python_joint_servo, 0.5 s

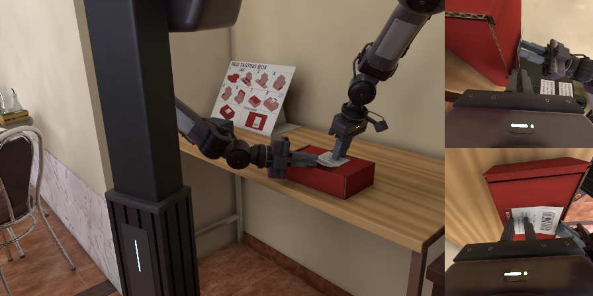R joints 27 68 -69 97 -40 -10 31, 370 -294 81, 13 28 -95, -94 33 -4, 20. L joints 1 -1 -74 53 18 26 -79, 291 -242 83, 52 -84 -14, 7 -12 99, 8. Torso joints 932. Base. Camera -666 -568 481, 79 52 -33, 53 -85 -6
right.servo_j([0.464, 1.181, -1.203, 1.686, -0.691, -0.180, 0.543])
right.gripper.move(0.020)
left.servo_j([0.021, -0.023, -1.298, 0.932, 0.307, 0.448, -1.380])
left.gripper.move(0.008)
torso.move(0.932)
base.move(0.000, 0.000, 0.000)

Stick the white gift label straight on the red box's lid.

right.servo_j([0.411, 1.255, -1.207, 1.813, -0.639, -0.219, 0.573])
left.servo_j([-0.074, 0.248, -1.335, 1.290, 0.350, 0.381, -1.406])
left.gripper.move(0.009)
